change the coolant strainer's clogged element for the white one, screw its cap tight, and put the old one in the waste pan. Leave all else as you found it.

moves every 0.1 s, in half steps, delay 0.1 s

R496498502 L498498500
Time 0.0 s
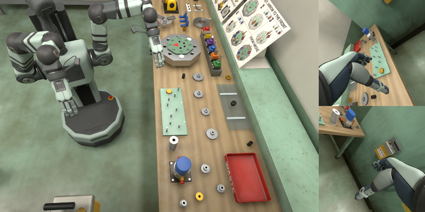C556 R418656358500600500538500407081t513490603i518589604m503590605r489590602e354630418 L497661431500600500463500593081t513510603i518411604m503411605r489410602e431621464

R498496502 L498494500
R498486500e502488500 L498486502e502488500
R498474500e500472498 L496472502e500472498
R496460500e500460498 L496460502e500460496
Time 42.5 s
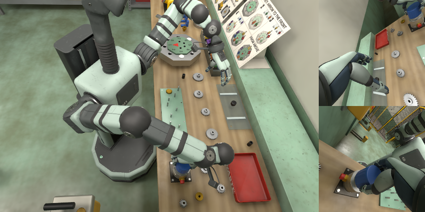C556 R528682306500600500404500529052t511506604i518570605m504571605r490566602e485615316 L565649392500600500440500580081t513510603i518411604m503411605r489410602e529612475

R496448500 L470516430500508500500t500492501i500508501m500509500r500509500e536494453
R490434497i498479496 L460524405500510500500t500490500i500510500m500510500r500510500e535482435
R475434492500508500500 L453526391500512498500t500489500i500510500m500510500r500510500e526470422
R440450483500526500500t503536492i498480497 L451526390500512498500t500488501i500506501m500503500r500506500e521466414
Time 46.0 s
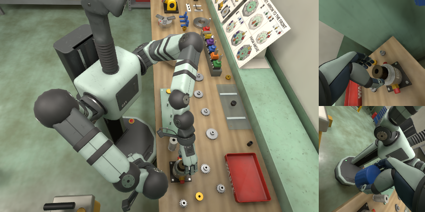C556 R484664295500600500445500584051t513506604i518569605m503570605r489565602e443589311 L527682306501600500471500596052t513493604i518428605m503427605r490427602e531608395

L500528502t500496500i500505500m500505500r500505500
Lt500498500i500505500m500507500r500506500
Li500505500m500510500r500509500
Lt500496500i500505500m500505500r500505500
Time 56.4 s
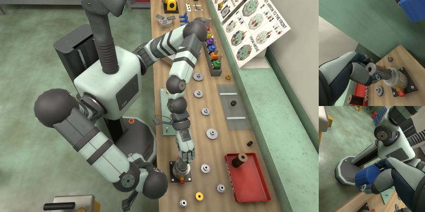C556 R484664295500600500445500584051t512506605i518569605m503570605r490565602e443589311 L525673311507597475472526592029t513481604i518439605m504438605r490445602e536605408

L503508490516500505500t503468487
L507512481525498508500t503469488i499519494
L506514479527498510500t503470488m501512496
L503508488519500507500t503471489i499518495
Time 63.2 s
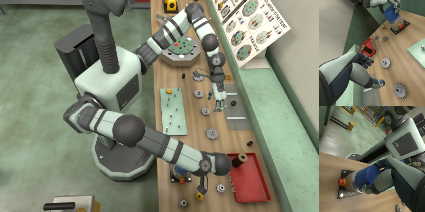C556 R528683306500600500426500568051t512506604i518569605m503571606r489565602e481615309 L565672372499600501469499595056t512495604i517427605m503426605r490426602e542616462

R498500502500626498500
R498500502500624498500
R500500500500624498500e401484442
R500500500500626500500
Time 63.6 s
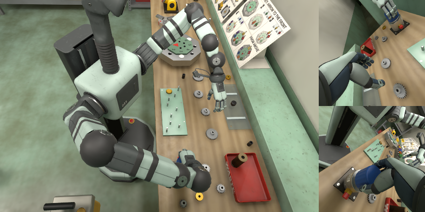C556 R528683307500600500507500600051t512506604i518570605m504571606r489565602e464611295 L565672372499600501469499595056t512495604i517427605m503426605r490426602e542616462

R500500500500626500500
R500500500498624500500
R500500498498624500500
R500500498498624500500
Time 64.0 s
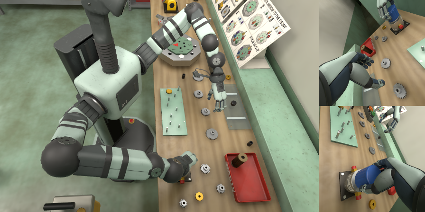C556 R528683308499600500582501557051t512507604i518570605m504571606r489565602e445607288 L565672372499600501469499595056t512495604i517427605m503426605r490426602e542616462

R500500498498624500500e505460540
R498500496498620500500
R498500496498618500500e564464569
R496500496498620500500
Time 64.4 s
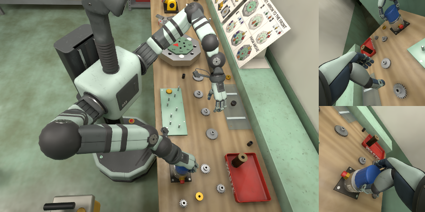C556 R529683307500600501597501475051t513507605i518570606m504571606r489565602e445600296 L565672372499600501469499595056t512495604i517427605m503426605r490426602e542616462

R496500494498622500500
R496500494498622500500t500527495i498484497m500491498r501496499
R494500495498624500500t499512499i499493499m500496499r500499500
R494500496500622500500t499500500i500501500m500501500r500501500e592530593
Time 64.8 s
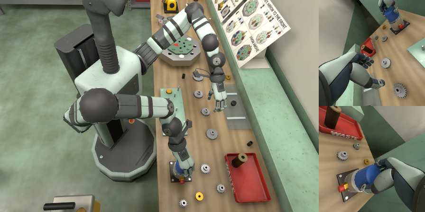C556 R530683307500600500542500409052t514506605i518570605m504571606r489564602e463595316 L565673372499600501469499595056t512495604i517427605m503426605r490426602e542616462

R494498498500584500500t499500500
R494498500500536500500t499500500i500501500m500501500r500502500
Ri500501500m500501500
Rt500499500i500502500m500503500r500503500
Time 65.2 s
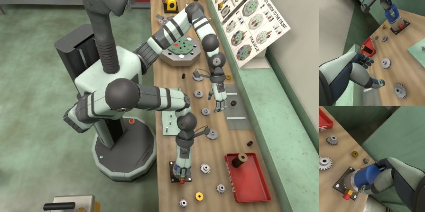C556 R529683306500600500494500400056t514504604i519572605m504572606r489566602e476599328 L565673372499600501469499595056t512495604i517427605m503426605r490426602e542615462

Rt499495500i499506500m500506500r500507500
R500500500500468500500t499492500i499510500m500508500r500513500
R500500500500420500500m500508500r500513500
R496498500500388500500t500497500i500504500m500504500
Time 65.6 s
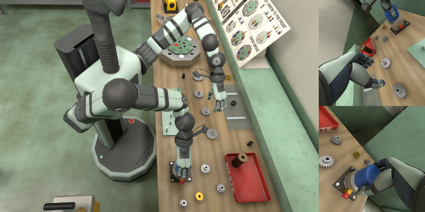C556 R529684307500600500503500400066t513499604i518578606m504578606r489573602e474598327 L565673372499600501469499595056t512495604i517427605m503426605r490426602e542615462

R494498500500378500500i500499500
R496500502502380500500t500501500
R498500502502382500500t500501500m500499499
R498500502502382498500
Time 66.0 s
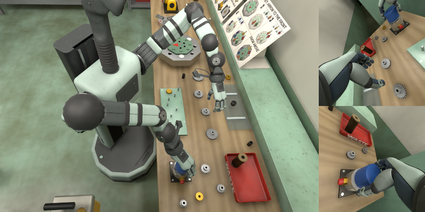C556 R529683307499600500582501443072t513497604i518581605m504582606r489581602e456594311 L565672372499600501469499595056t512495604i517427605m503426605r490426602e542615462

R496498500502382498500
R496498498500382500500
R496500500500378500500
R496500500500376500500
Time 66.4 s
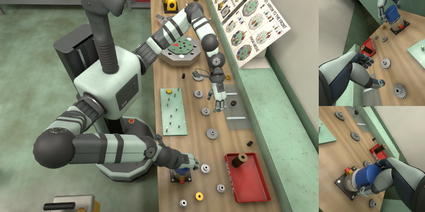C556 R528683307499600499597501525071t513497604i518581605m504581605r489581602e442602292 L565672372499600501469499595056t512495604i517427605m503426605r490426602e542616462

R496498498502376500500
R496498498502376500500
R498500498500378500500
R496500498500376500500
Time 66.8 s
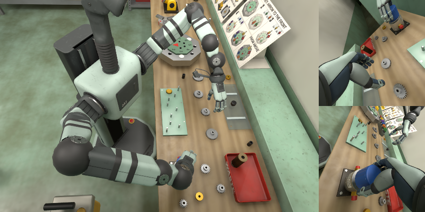C556 R528683307500600500540500591071t513497604i518581605m504581605r489581602e451608289 L565672372499600501469499595056t512495604i517427605m503426605r490426602e542616462

R496498500500378500500
R496498500500378500500
R496498500500376502500
R496500498498378502500t500504500i500497500m500496500r500497500
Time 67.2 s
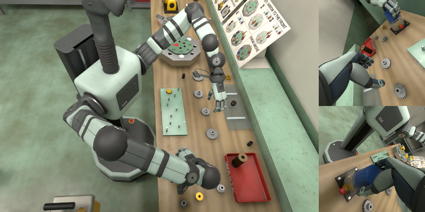C556 R528683307501600500454500589071t513497604i518581605m504581605r489581602e471612299 L565672372499600501469499595056t512495604i517427605m503426605r490426602e542616462

R498500498498378500500t500507500i500494500m500493500r500493500e565514585
R498498498500400500500t500510500i500491500m500495500r500490500
R498496500500446502500t499505500i500496500m500495500r500495500
Rt499500500i500496500m500495500r500495500
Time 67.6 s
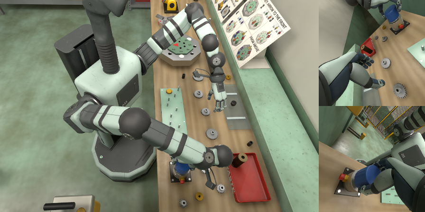C556 R528683306500600500405500531059t514503604i518574605m504575605r489574602e484615315 L565673372499600501469499595056t512495604i517427605m503426605r490426602e542616462

Rt499505500i500499500m500499500r500496500
Rt500519499i500491500m500496500
R496500502500524498500t502537493i499482498m500492499
R494500502500570498500t504546487i499476496m500488498
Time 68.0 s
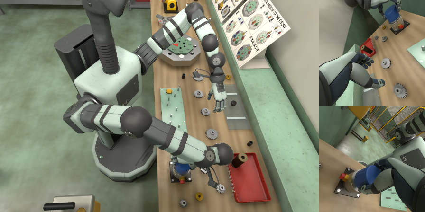C556 R528683306500600500405500530054t513505605i518571606m504573605r489569602e485615316 L565672372499600501469499595056t512495604i517427605m503426605r490426602e542616462

R492500503500608498500t503542488i499478496
R492500503502624500500t502538490m500487498r500497500
R494500504502626500500t501532493i499482497m500490499
R496502504500624500500t501524496i499487498m501493499
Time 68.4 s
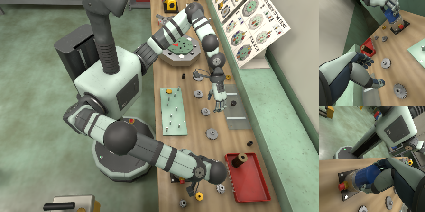C556 R528683306500600500451500587052t513507605i518571605m503572605r489569602e476613304 L565672372499600501469499595056t512495604i517427605m503426605r490426602e542616462

R498502504500624500500t501517498i499491499m501495499
R498502504500626500500t501512499i499494500m501496500e401490442
R500502504502626500500t501509500i499495500m500497500r501499500
R500500502500622500500t501508500i499497500
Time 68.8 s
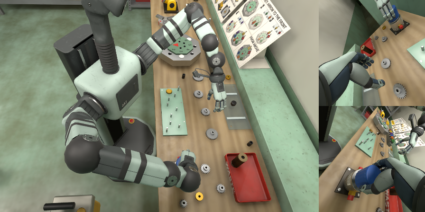C556 R528683307499600500538501592054t512506604i518571605m504573605r489568602e456610291 L565672372499600501469499595056t512495604i517427605m503426605r490426602e542616462

R500500500500622500500t502509500i499495500m500496500
R500502500500624498500t502515499i499492500m500494500r500499500
R500502500498622498500t502523497i499487499m500492499r500498500
R500502498498620500500t502526496i499485499m500491499
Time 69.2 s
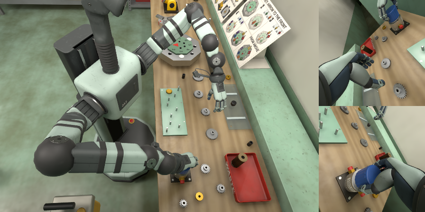C556 R528683307500600500592500539054t513506604i518572605m503573605r490568602e442606288 L565672372499600501469499595056t512495604i517427605m503426605r490426602e542616462

R500502498500618500500m500490499r500497499e553458564
R500502496500618500500t501522497i499486499m500491499
R500500496500618500500t500518498i499489499m501492499r500498500
R498500494498622500500t499516499i500490500m501494500
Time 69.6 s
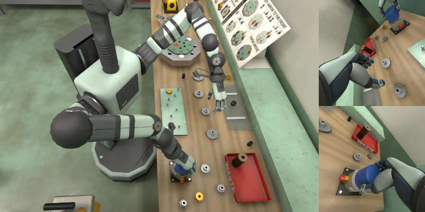C556 R529684307500600501585500447053t515507604i518572605m503573605r489567602e450597301 L565672372499600501469499595056t512495604i517427605m503426605r490426602e542615462

R498500494498624500500t499510500i500494500m500496500r500499500e601508604
R496500494500626500500t500503500i500499500m499499500r500500499
R496500496500610500500t500501500i499501500m499501500r500501500e579532586
R496500498498564500500t500501500r500502500
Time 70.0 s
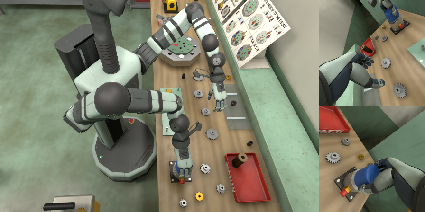C556 R529684307500600501513501401055t515505605i519572605m503572605r489567602e470597322 L565673372499600501469499595056t512495604i517427605m503426605r490426602e542616462

R496498500498522498500t500501500i499501500m500502500r500502500
Rt501500500i500502500m500502500r500502500
Rt501497500i500504500m500504500r500504500
R498500498500490500500t499492500i500508500m500507500r500510500
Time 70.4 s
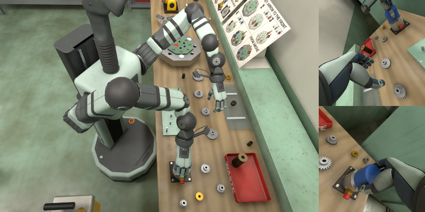C556 R529684307500600500494500400058t515504604i518574605m503574605r489569602e476599329 L565672372499600501469499595056t512495604i517427605m503426605r490426602e542616462

R500500498500450502500t498491500m500507500r500512500
R498500500500406502500t498495500i500504500
R496498500502382500500t498499500m501501500
R494498502502376498500t499502500
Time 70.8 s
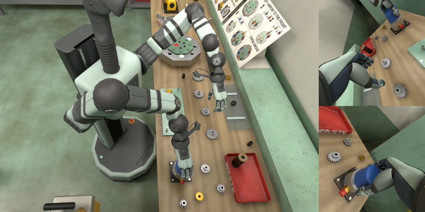C556 R529684307499600500539500408073t514496605i518581606m503582605r489581602e469596324 L565673372499600501469499595056t512495604i517427605m503426605r490426602e542616462

R496500502502378498500
R498500502502382500500
R498500502500382500500
R496498500500382500500
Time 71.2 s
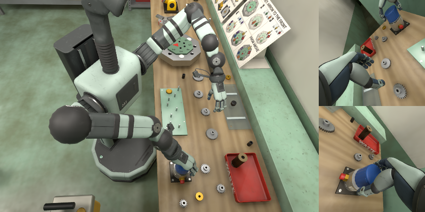C556 R529684307499600500595501470071t513498605i518581606m504581605r489582602e450596303 L565672372499600501469499595056t512495604i517427605m503426605r490426602e542616462

R496498500502380500500
R496498500502378500500
R496500498502376498500
R496500498502376500500
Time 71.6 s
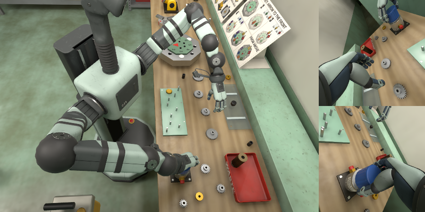C556 R528684307499600500590501544071t513498605i518581606m504581605r489582602e443605290 L565672372499600501469499595056t512495604i517427605m503426605r490426602e542616462

R496500498500376500500
R498498498500378500500
R496498500500378500500
R496498500500378500500
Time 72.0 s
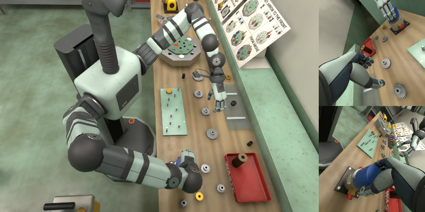C556 R528684307500600500510500599071t513498605i518581606m504581605r489582602e458609292 L565672372499600501469499595056t512495604i517427605m503426605r490426602e542616462

R496498500500378500500
R498500498498378502500t500501500r501498500
R498500498498378502500t500504500i500496500m500496500r501495500e575518580
R498498498500380502500t500508500i500493500m500492500r500491500
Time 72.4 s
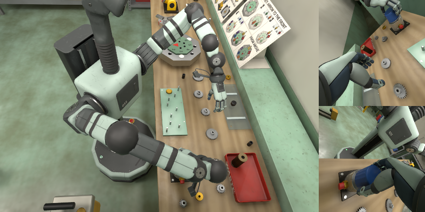C556 R528684306500600500429500570070t513498605i518581606m504581605r489581602e477614304 L565672372499600501469499595056t512495604i517427605m503426605r490426602e542616462

R496496500500418502500t500506500i500490500m500490500r500494500
R496498500500464500500t499504500i500496500m500495500r500495500
Rt499499500i500496500m500496500r500496500
Rt499505500i500499500m500499500r500495500
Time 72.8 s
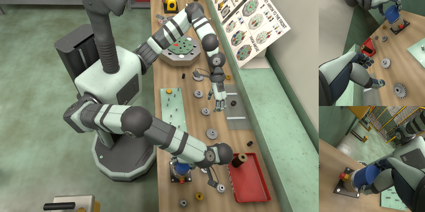C556 R528684306500600500404500529057t513503605i518573606m504573605r490573602e485615316 L565673372499600501469499595056t512495604i517427605m503426605r490426602e542616462

R496500500500506500500t501524498i500489499m500494499
R496500500500542500500t503540491i499480497m500489498
R496502500500588500500t504545487i499477496m500486497
R494500500500616498500t503540490i499479497m500487498
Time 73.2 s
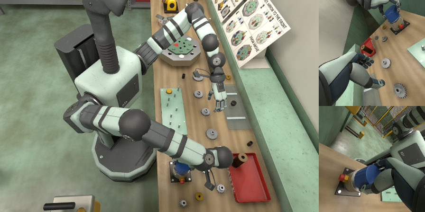C556 R528684306500600500412500547052t513507605i518571605m504572605r490569602e484615314 L565673372499600501469499595056t512495604i517427605m503426605r490426602e542616462

R494500502500624498500t503536492i499480497m500486498r500497500
R494502504500624500500t502529494i500483498m500489498
R496502504500624500500t502521497i500488499m500491499r500497500
R498502502500624500500t502515499i500492500m500493499
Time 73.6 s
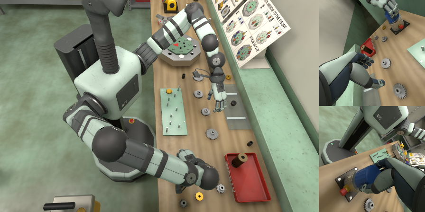C556 R528684307500600500469500595052t512507605i517571605m504572605r490567602e470612299 L565672372499600501469499595056t512495604i517427605m503426605r490426602e542616462

R498502502500624500500t502511500i500494500m500495500r500499500e401490448
R498502502500624500500t502508500i500496500
R498502500500624500500i500495500
R500502500500624500500t502516499i500491499m500492499r500499500
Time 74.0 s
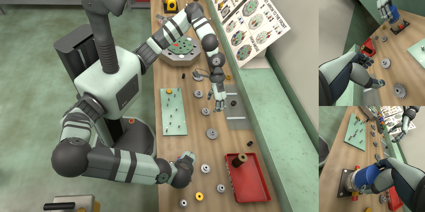C556 R528684307499600500555501584054t512505605i518571605m504572606r489566602e450609289 L565672372499600501469499595056t512495604i517427605m503426605r490426602e542616462

R498502500500626500500t502526496i499485498m500489498r500498500
R498502498498624500500t502530495i499483498m500488498r500497500
R498502498498620500500t502527496i499485499m500489498e533456558
R498502498498618500500t502523497i500487499m500490498e561470557
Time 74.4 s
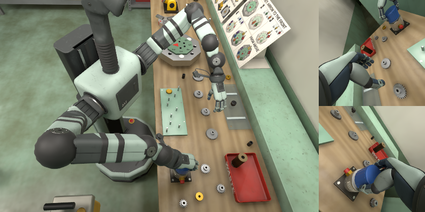C556 R529684307499600500600501499052t513507605i517571605m504572605r489566602e443603292 L565672372499600501469499595056t512495604i517427605m503426605r490426602e542616462

R498502498498618500500t501520498i500488500
R498502496498620500500t501518498i500489499m500491499e598478598
R496500496498624500500t500516498m500492499
R496500496498626500500t499508500i500495500m500496500r500499500
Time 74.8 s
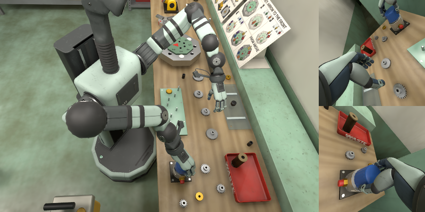C556 R529684307500600501565501424053t515506605i518571605m504572605r489565602e458596307 L565672372499600501469499595056t512495604i517427605m503426605r490426602e542615462

R496502496498624500500t499500500i500501500m500501500r500501500e591522607
R496500498500592498500e563520587
R496498500500544498500t500501500i500502500r500502500
R496498500t501500500m500501500r500502500
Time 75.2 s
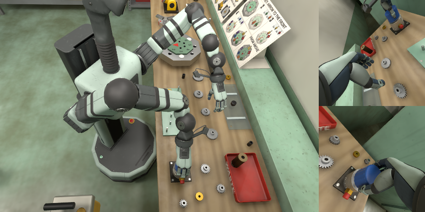C556 R529684306500600500499500400056t513504604i518572605m504573605r489566602e475599328 L565673372499600501469499595056t512495604i517427605m503426605r490426602e542615462

Rt501499500i500502500m500502500r500502500
Rt501495500i500505500m500505500r500506500
Rt500492500i499508500m500508500r500512500
Rt499494500m500506500r500513500
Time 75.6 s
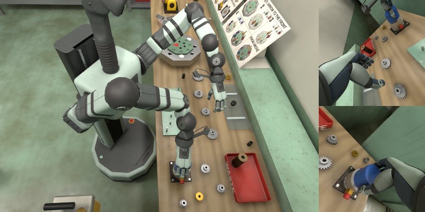C556 R529684307500600500495500400063t514501604i518576605m504576605r489571602e476599329 L565672372499600501469499595056t512495604i517427605m503426605r490426602e542615462

R500500500
Rt499500500i500501500
Rt499501500
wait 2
R498498498500450500500
